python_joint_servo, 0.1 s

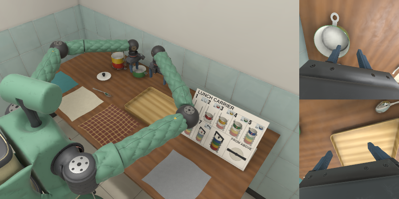R joints 90 18 -81 80 88 -99 61, 878 41 949, 0 0 -100, 0 -100 0, 110. L joints 99 41 -105 76 98 -82 -57, 943 335 859, 0 0 -100, -100 1 0, 50. Torso joints 532. Base. Camera -102 -771 1931, 55 49 -68, 67 -75 -1
right.servo_j([1.579, 0.318, -1.418, 1.389, 1.540, -1.720, 1.069])
right.gripper.move(0.110)
left.servo_j([1.726, 0.723, -1.839, 1.328, 1.719, -1.430, -0.997])
left.gripper.move(0.050)
torso.move(0.532)
base.move(0.000, 0.000, 0.000)

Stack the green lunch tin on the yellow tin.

left.servo_j([1.719, 0.723, -1.838, 1.326, 1.715, -1.426, -0.998])
